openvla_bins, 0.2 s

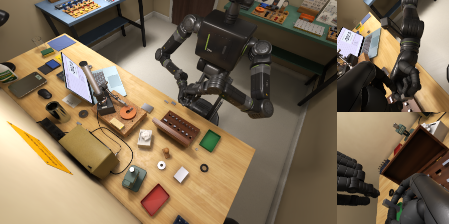R 143 -50 954, 69 62 -37, -70 71 -12, 1, tips 17 35 106, 19 56 108, 6 45 63, -10 42 56, -22 42 51. L 137 -81 907, -5 57 82, 74 57 -35, 11, tips 15 -29 124, 15 -65 125, 6 -44 74, -10 -40 66, -22 -39 59. Base. Camera 1712, 4 -54 -84

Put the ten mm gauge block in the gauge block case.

129 128 128 128 128 128 1 128 128 128 128 128 128 128 128 128 128 128 128 128 128 128 128 128 128 128 128 128 29 128 128 128 128 128 128 128 128 128 128 128 128 128 128 128 128 128 128
